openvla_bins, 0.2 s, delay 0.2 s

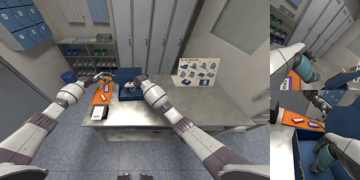R -57 33 923, 0 67 74, -80 -44 40, 46, tips 21 25 153, 30 92 154, 6 92 154. L -243 -121 935, 93 22 28, 3 74 -67, 46, tips 22 -25 153, 30 -91 154, 6 -91 154. Base. Head 0 48. Camera 1532, 0 -67 -74

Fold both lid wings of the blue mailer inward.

128 128 129 127 129 128 99 128 128 128 128 128 128 128 128 128 129 128 128 128 128 128 99 128 128 128 128 128 128 128 128 128 128 128 128 128 128
